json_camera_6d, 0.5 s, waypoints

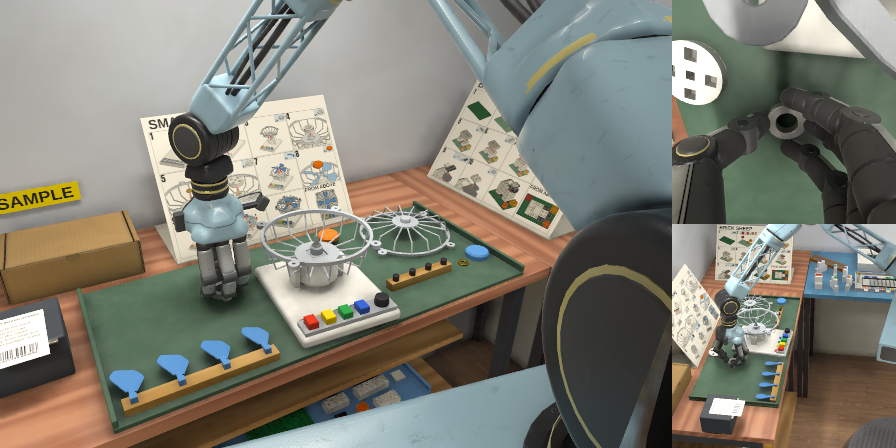R -210 104 946, -1 88 47, 48 42 -77, 35, tips 0 -27 176, 30 5 176, 0 31 178, -30 7 177. Camera 566, 1 -89 -46
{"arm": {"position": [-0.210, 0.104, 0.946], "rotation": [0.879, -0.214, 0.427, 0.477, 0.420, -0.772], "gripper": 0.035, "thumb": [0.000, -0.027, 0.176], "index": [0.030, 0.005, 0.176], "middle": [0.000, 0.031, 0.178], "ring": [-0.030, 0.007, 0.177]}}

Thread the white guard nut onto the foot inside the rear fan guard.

{"arm": {"position": [-0.210, 0.086, 0.937], "rotation": [0.880, -0.213, 0.425, 0.476, 0.422, -0.772], "gripper": 0.020, "thumb": [0.000, -0.019, 0.173], "index": [0.030, 0.005, 0.176], "middle": [0.000, 0.023, 0.176], "ring": [-0.030, 0.006, 0.176]}}
